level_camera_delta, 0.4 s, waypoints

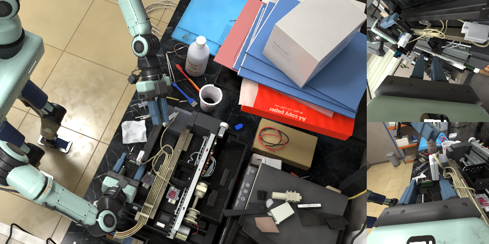R -42 1351 438, 34 32 88, 93 0 -36, 55. L 36 1288 555, 22 51 -83, 82 36 44, 21. Camera 1478, 7 92 39, 100 -8 0

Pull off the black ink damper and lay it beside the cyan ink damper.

R500500500500500500490 L479479461513551479500
